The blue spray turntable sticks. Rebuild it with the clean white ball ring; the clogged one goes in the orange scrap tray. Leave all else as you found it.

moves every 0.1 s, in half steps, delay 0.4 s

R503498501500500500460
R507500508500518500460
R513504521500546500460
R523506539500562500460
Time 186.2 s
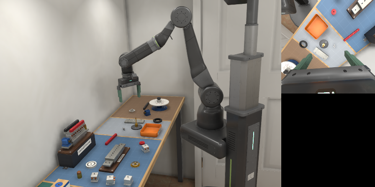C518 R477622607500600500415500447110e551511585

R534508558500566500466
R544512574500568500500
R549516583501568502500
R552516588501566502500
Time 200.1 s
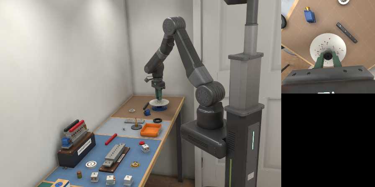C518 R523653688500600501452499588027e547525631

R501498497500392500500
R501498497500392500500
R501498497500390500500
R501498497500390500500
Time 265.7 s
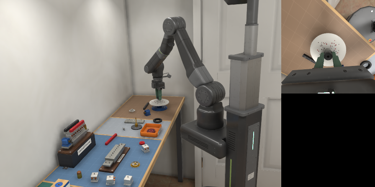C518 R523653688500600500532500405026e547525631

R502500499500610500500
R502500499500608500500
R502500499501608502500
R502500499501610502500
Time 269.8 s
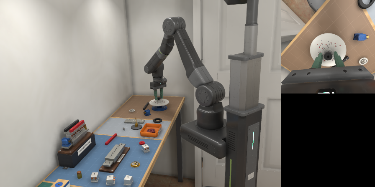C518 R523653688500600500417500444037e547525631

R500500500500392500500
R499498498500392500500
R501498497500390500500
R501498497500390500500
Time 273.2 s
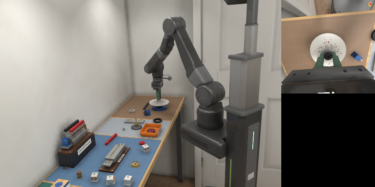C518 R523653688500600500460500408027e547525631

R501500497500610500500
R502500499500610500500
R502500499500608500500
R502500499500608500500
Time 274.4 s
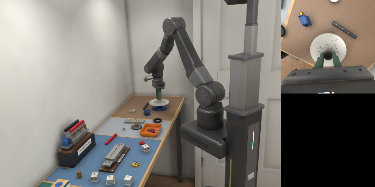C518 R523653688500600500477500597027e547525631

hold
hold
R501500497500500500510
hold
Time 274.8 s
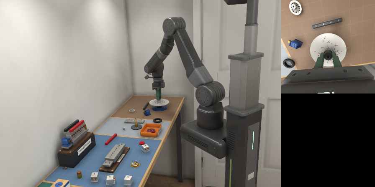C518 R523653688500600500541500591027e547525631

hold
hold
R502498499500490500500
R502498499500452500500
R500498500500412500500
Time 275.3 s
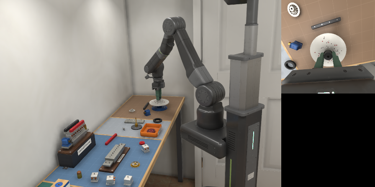C518 R523653688500600500546500589027e547525631

R500498500500396500500
R502498499500392500500
R502500499500390500500
R501500497500392500500
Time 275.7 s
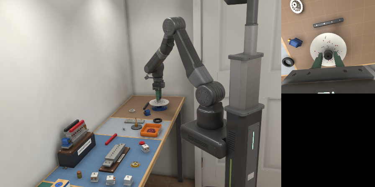C518 R523653687500600500531500595037e547525631

R501498497500392500500
R502498499500390500500
R500498500500392500500
R500498500500392500500
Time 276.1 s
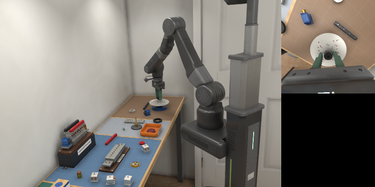C518 R523653688500600500452500588037e547525631

R501498497500390500500
R501500497500392500500
R502500499500392500500
R502498499500392500500
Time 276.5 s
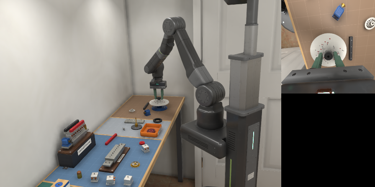C518 R523653688500600500403500523037e547525631

R502498499500392500500
R499498498500390500500
R499500498500390500500
R501500497500392500500
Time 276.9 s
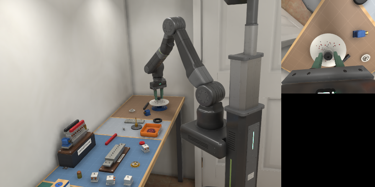C518 R523653688500600500417500444037e547525631

R502498499500392500500
R502498499500392500500
R502498499500392500500
R501500497500390500500
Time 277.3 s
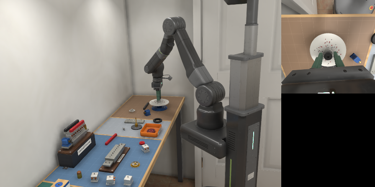C518 R523653688500600500487500401037e547525631

R499500498500390500500
R499498498501392502500
R502498499501392502500
R502498499500398500500
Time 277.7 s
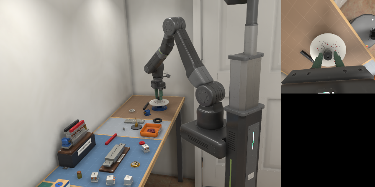C518 R523653688500600500564500423037e547525631

R502498499500438500500
R501498497500480500500
hold
R500500500
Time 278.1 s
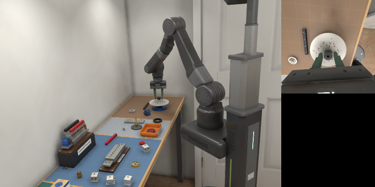C518 R523653687500600500599500486037e548525631

R500500500501500502463
hold
hold
hold
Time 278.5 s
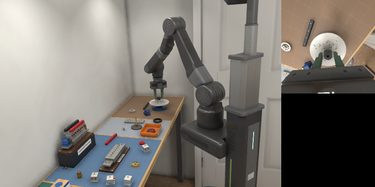C518 R523653687500600499597500524037e547525631

hold
hold
R502498499500508500500
R502498499500546500500
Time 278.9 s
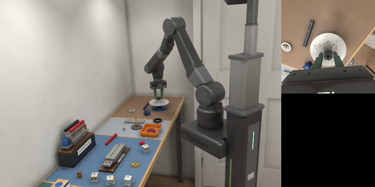C518 R523653688499600500597501524028e548525631

R502498499500588500500
R502498499500606500500
R502498499499608498500
R502498499499608498500
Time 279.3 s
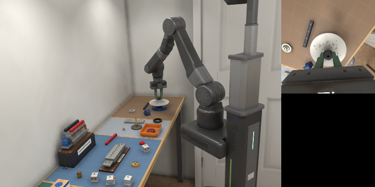C518 R523653688499600500599501517027e548525631

R502498499500608500500
R502498499500608500500
R502498499500610500500
R502498499500610500500
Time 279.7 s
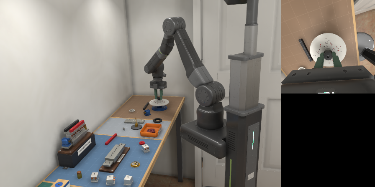C518 R522653688500600500581500441027e547525631

R502498499500608500500
R502498499500608500500
R501498497500610500500
R501498497500610500500
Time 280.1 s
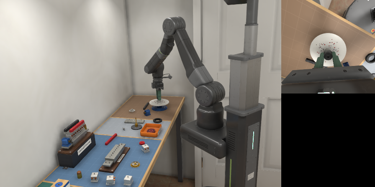C518 R522653688500600501511501401027e547525631

R503498497500608500500
R503498497498608501500
R503498497498608501500
R501498497500610500500
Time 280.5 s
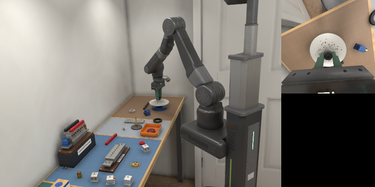C518 R523653688500600501433501425027e547525631

R501498497500610500500
R501498497500608500500
R501498497500608500500
R501498497500608500500
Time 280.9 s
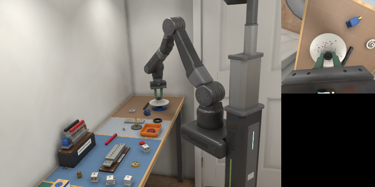C518 R523653688500600500400500499027e547525631

R501498497500610500500
R501498497500610500500
R501498497500608500500
R501498497500608500500
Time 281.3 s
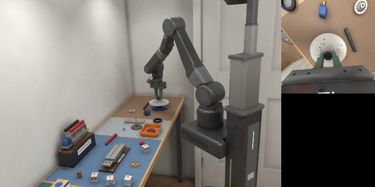C518 R523653688501600500425501566027e547525631

R501498497500602500500
R501498497500562500500
R501498497500522500500
hold
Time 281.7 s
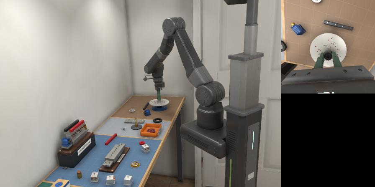C518 R523653688500600499498501600027e547525631

hold
R501498497500498500510
hold
R501498497500500500500
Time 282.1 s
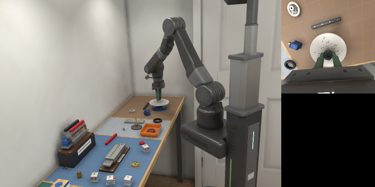C518 R523653688500600499546500589027e547525631

hold
hold
hold
R500500500500492500500
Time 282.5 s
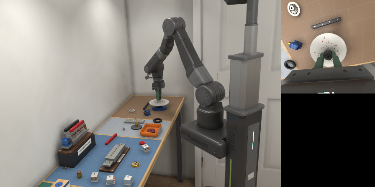C518 R523653688500600500545500589027e547525631

R502500499500458500500
R502498499500422500500
R502498499500404500500
R500498500500402500500
